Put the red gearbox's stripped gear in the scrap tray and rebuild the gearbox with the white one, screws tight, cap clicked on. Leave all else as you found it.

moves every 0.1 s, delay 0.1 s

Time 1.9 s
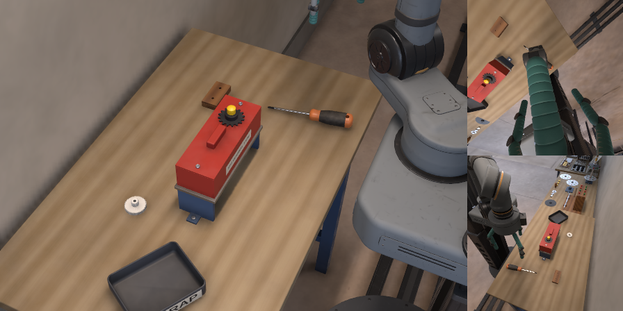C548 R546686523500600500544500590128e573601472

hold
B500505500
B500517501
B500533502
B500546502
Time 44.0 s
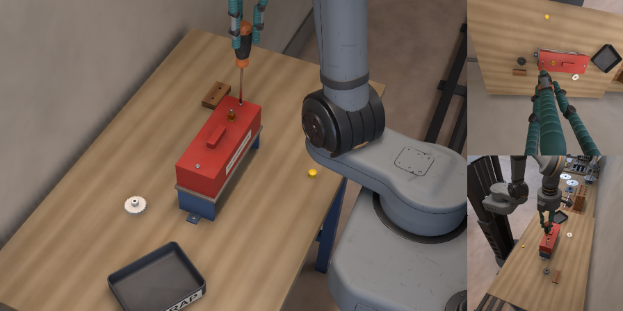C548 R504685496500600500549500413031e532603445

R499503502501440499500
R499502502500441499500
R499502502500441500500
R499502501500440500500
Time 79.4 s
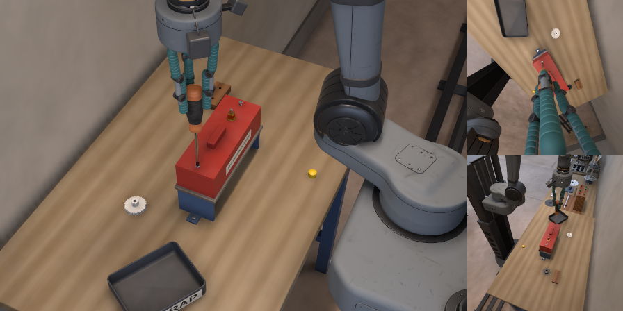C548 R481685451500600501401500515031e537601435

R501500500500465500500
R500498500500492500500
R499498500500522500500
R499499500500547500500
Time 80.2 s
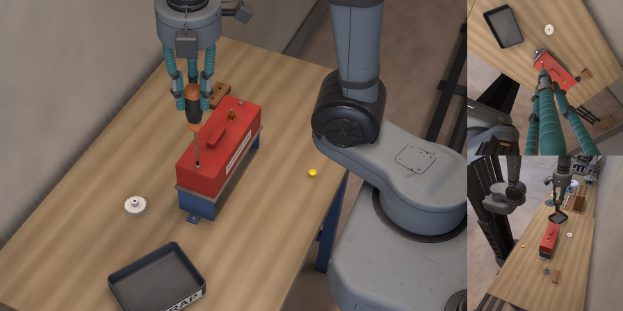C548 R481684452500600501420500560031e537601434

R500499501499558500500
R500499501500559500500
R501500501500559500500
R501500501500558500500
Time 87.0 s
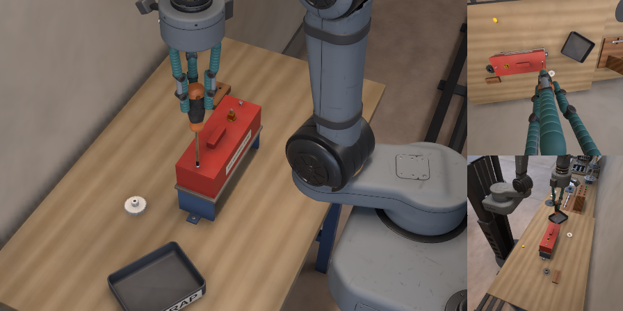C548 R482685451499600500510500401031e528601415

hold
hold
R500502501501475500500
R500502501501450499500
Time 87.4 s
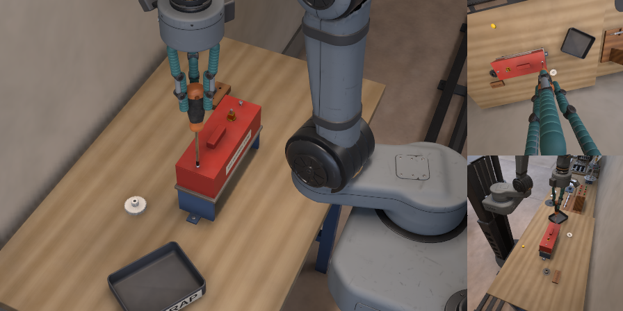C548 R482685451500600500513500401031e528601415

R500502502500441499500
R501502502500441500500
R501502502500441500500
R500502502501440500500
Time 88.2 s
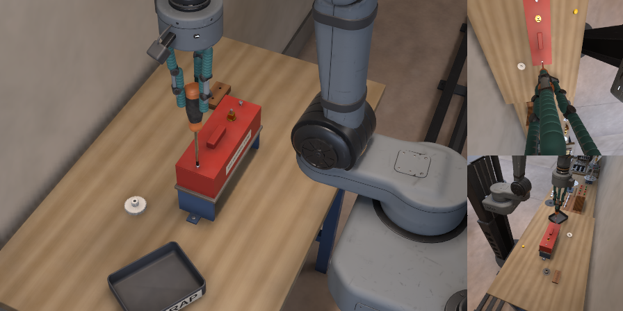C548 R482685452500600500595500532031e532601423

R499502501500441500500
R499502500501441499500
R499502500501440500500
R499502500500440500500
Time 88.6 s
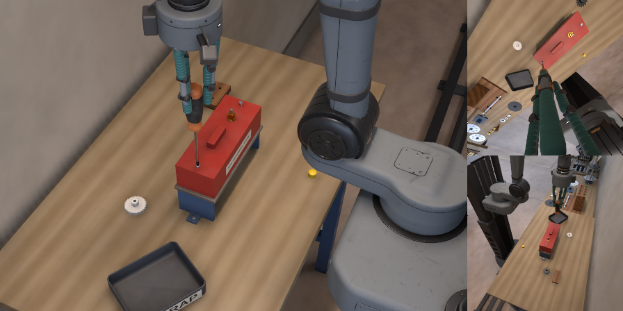C548 R481685452500600500535500594031e534601427

R499502500500440499500
R499502500501441499500
R500502499501441500500
R501502499500440500500
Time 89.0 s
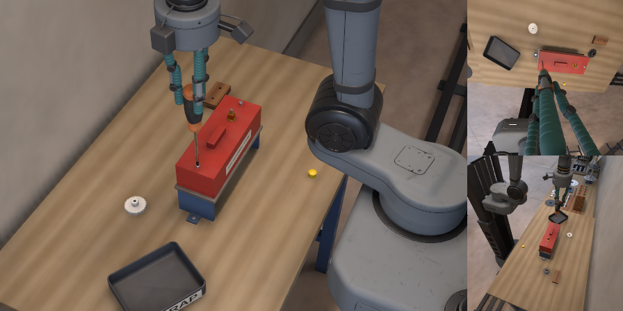C548 R481685452500600500449500586031e535601432

R500502500500440500500
R500502500500440499500
R501502499501440500500
R501501499501445500500
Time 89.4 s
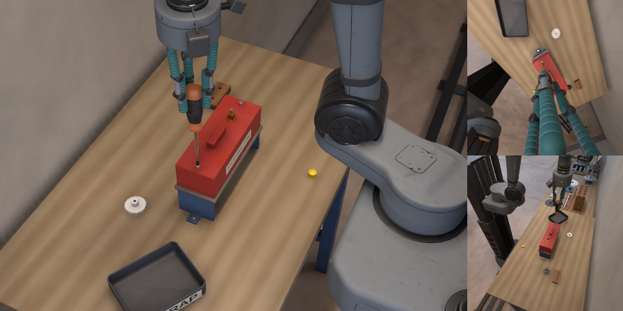C548 R481685452500600500401500514031e537601435

R501500500500465500500
R500498500500491500500
R500498500500522500500
R499499500500547500500
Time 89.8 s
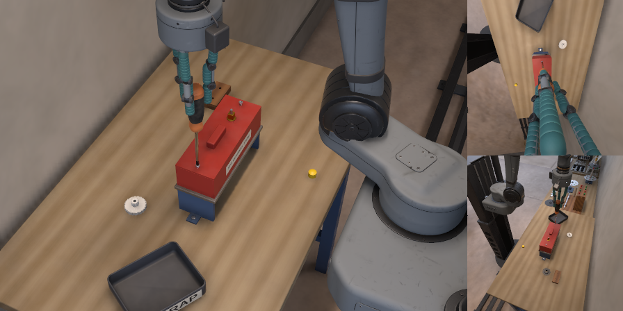C548 R481684452500600500402500480031e538601437

R499500500500557500500
R499500501500558500500
R500500501500558500500
R500500501500559500500
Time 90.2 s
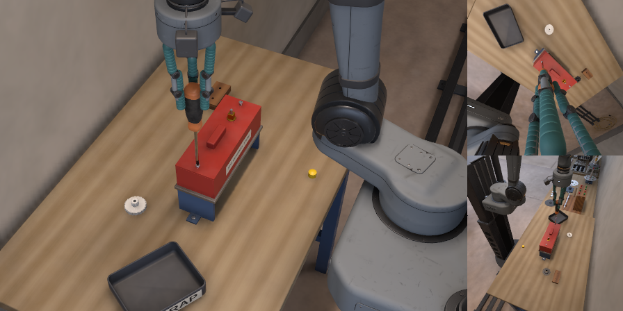C548 R481684452500600500427500569031e536601433

R500500501500559500500
R501500501500558500500
R501500501500558500500
R501500501500559500500
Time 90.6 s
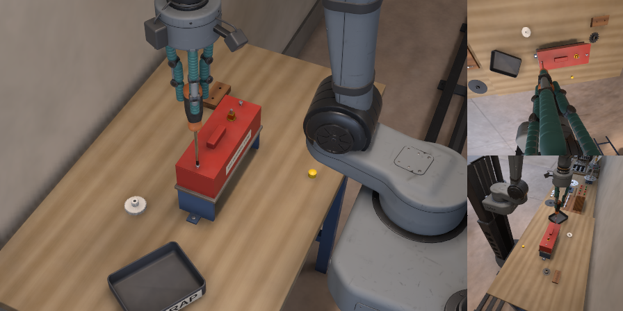C548 R481684452500600500497500600031e535601431

R501500501500559500500
R501500501500558500500
R501499500500558500500
R501499500501558500500
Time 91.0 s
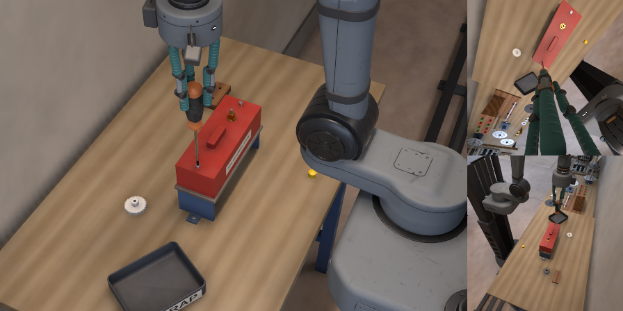C548 R482684453500600500576500565031e534601427

R501500499501558500500
R501500499500559500500
R501500500500559500500
R501500500500558500500
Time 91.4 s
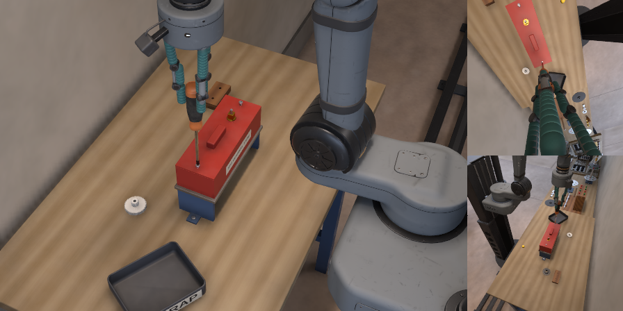C548 R482684452500600500595500470031e531601421

R500500499500558500500
R500500499501558500500
R500501499501558500500
R500503499500554500500
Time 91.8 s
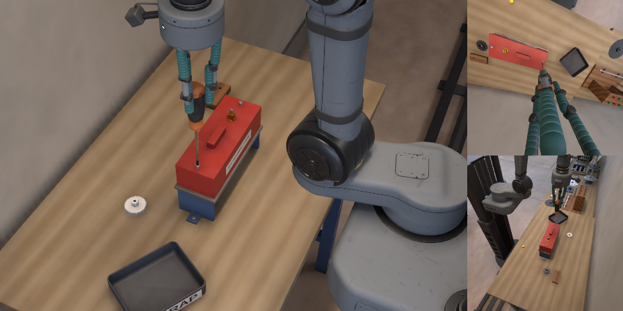C548 R482684452500600500538500407031e529601416

R500503500500533500500
R499502500500511499500
hold
hold
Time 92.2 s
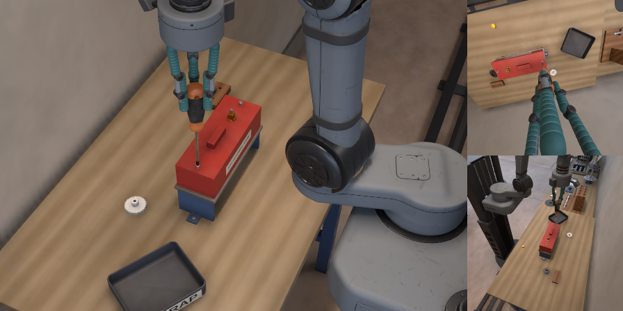C548 R482685451500600500508500400031e528601415

R501501501501475500500
R501501501501450500500
R500501502500441499500
R500501502500441499500
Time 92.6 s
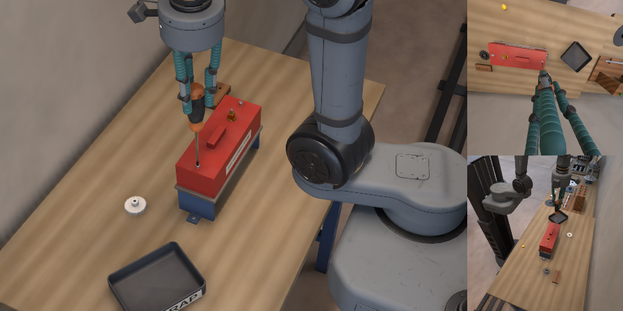C548 R482685452500600500553500415031e529601416

R500501502500441500500
R501501501501440500500
R500501501501440500500
R499501502500441499500
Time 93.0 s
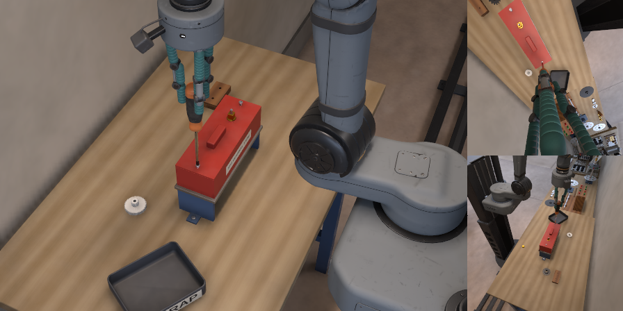C548 R482685452500600501600500500031e532601421

R499501502500442499500
R499501501501441500500
R500501500501441500500
R499501500501441500500
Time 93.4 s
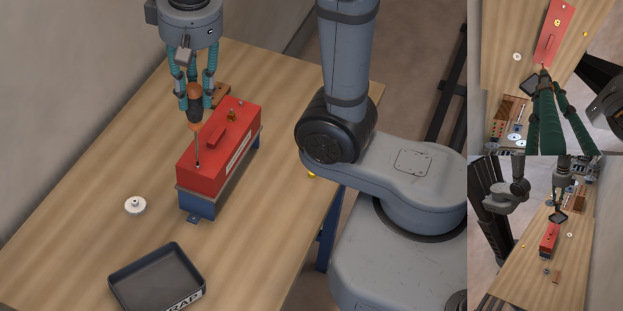C548 R482685452500600500572500570031e533601425

R499501501500441499500
R499501500500442499500
R500501500501442500500
R500501499501441500500
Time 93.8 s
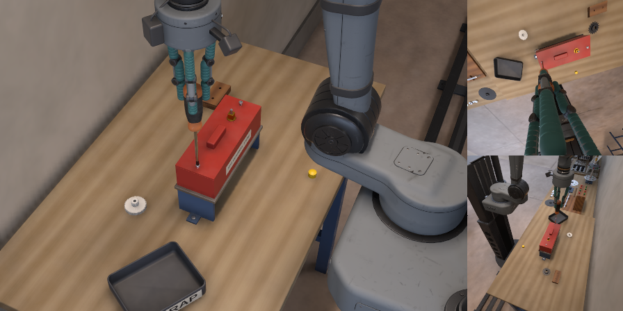C548 R481685452500600500491500600031e535601430

R500501499501441499500
R500501500500442499500
R500501500500442499500
R501501499500441500500
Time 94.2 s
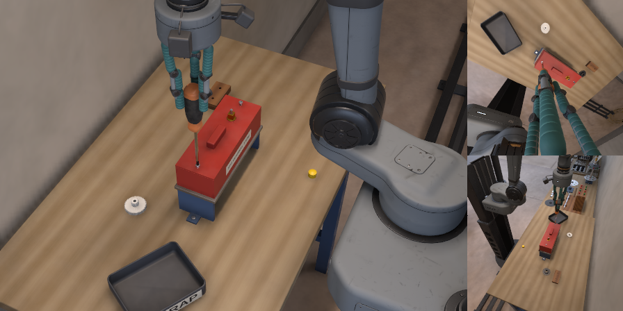C548 R481684452500600500417500555031e536601434

R501501499501441500500
R501501499501446500500
R500500500500467499500
R500498500500492499500
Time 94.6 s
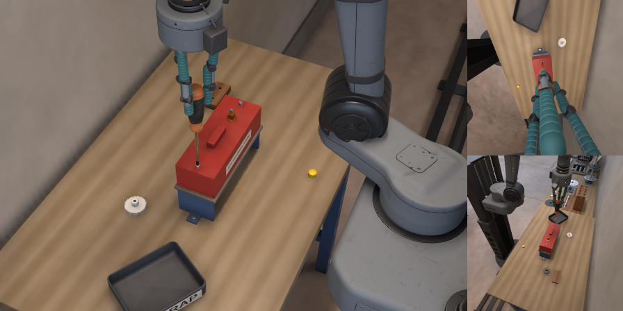C548 R481684451500600501403500477031e538601437

R500498500500523500500
R500499500500547500500
R500499500500557500500
R499500501500558500500
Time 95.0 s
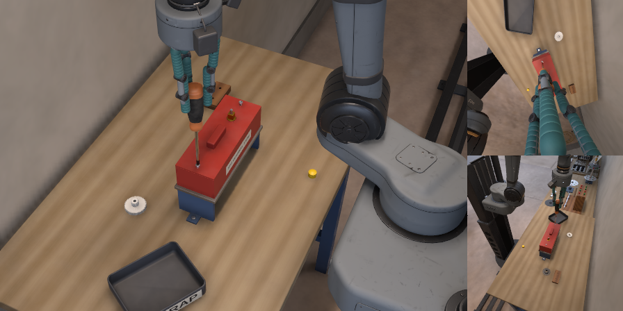C548 R481684452500600500405500530031e537601435

R499500501500559500500
R500500501500559500500
R501500501500558500500
R500500501500558500500e496500488
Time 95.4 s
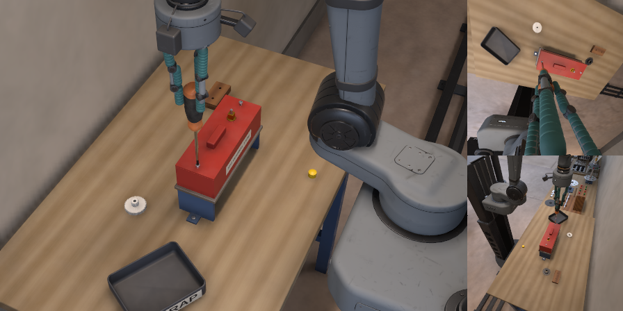C548 R481684452500600500454500589031e536601433

R500499501500559500500
R501499500500559500500
R501500500500558500500
R501500501500558500500
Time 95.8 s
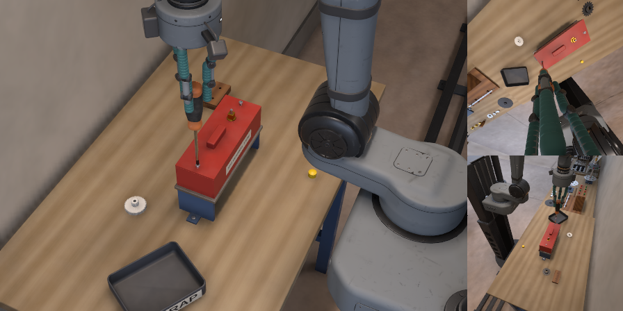C548 R481684452500600500541500591031e534601428

R501500501500559500500
R501500500501559500500
R501500499501558500500
R501500499500558500500
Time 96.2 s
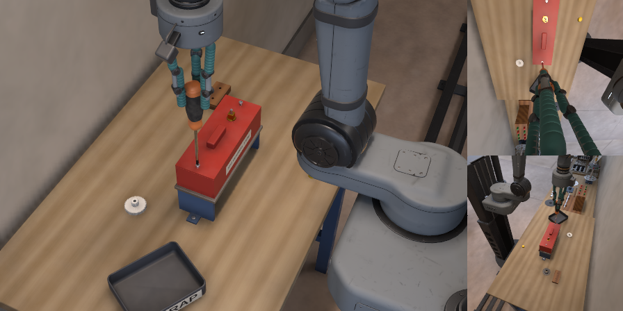C548 R482684452500600500597500525031e532601423

R501500500500558500500
R501500500500559500500
R500500499500559500500
R500500498501558500500
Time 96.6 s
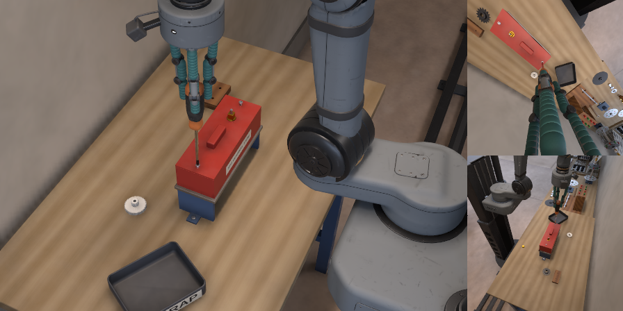C548 R482684452500600500573500432031e530601418

R500501499501558500500
R500502500500553500500
R500502501500533499500
hold
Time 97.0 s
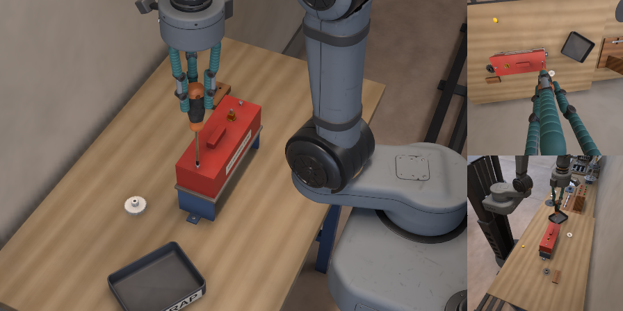C548 R482684452500600500513500401031e528601415

R500501500
R501501500501500500500
hold
hold
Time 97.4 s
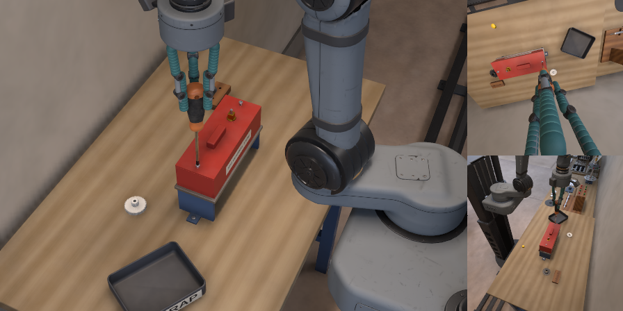C548 R482684451500600500508500400031e528601415

R500501501500475499500
R500502502500450499500
R500502502500441499500
R501502502501441500500
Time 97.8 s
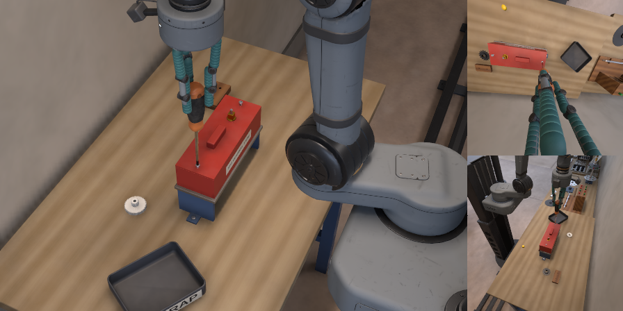C548 R482684452500600500553500415031e528601416

R500502501501441500500
R500502501501440499500
R499502502501440499500
R499502502500441499500
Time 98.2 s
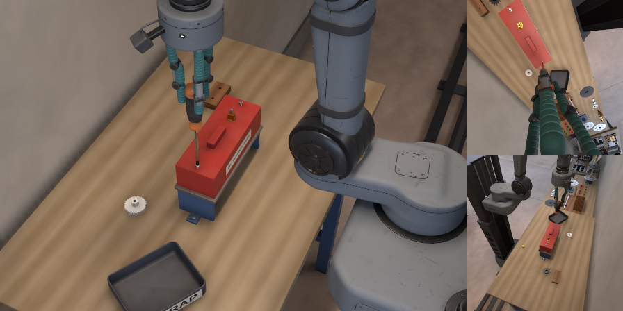C548 R482684452500600501599500488031e531601420

R499502502500441499500
R499502501500440500500
R500502501501441500500
R499502500501441500500
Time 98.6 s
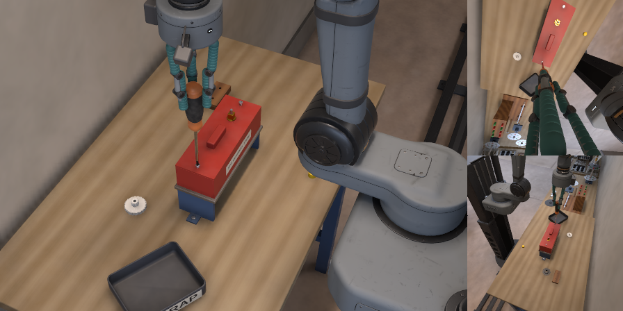C548 R482684452500600500572500570031e533601425

R499502500501440499500
R499502500501440499500
R499502500500441499500
R500502500500441500500
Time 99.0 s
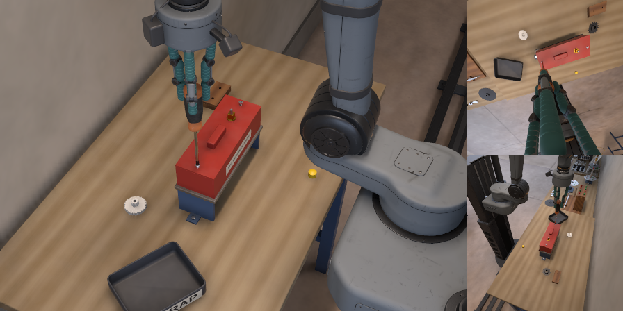C548 R481684452500600500480500598031e535601430

R500502500500441500500
R500502499501440500500
R500502499501441499500
R500502499501440499500
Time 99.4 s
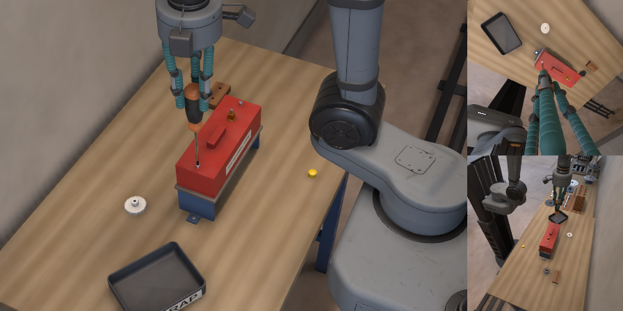C548 R481684452500600501417499555031e536601433

R501502500500440499500
R501502500500445500500
R501502500500466500500
R500502500500487499500
